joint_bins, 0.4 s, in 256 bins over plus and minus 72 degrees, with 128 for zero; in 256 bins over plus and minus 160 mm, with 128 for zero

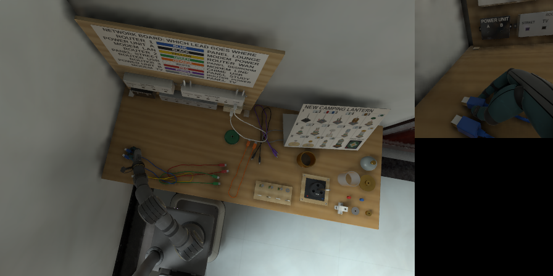R joints -49 45 4 109 31 -36 45, 429 422 11, 18 75 -64, 97 -23 0, 4, tips 13 28 103, 13 50 104, 6 37 59. Torso joints 505. Base. Camera 321 -19 1356, 19 2 -98, 18 -98 1

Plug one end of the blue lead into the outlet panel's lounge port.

127 122 127 130 131 132 125 0 128 128 128 128 128 128 128 128 126 128 128 128 128
